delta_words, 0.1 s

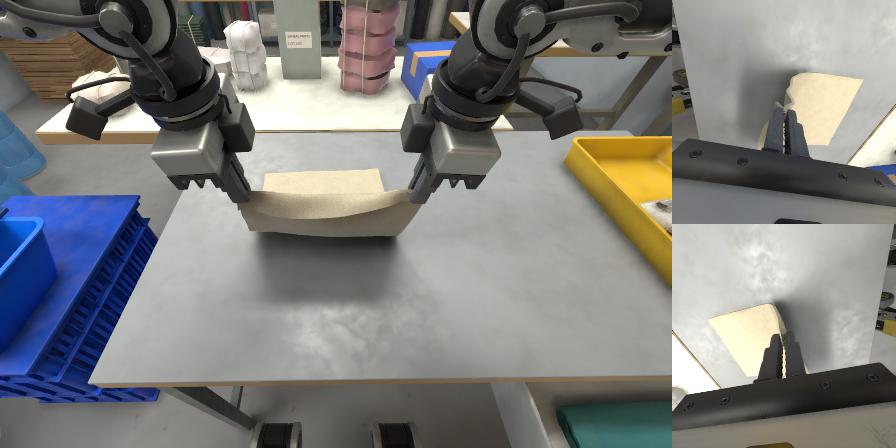R 106 248 275, -8 98 17, 0 17 -98, 6. L -123 247 274, 8 98 18, -1 -18 98, 4. Base. Head 0 49. Camera 1160, 0 75 66, 100 0 0

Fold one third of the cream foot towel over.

R down 24 near 20 tipnear 3 open 1 L down 25 near 21 tipnear 2 close 3 B500500500 E500499
